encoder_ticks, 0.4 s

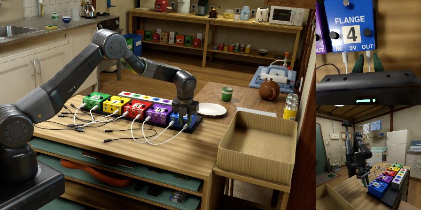R joints 18 64 44 9 59 -36, 749 -267 57, 25 6 -97, 24 -97 0, 24. Torso joints 449. Base. Camera -536 -970 720, 77 52 -37, 57 -82 5
2258,2774,2553,2149,2723,1639,24,449,0,0,2048

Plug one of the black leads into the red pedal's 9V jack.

2249,2701,2607,2190,2778,1425,24,449,0,0,2048
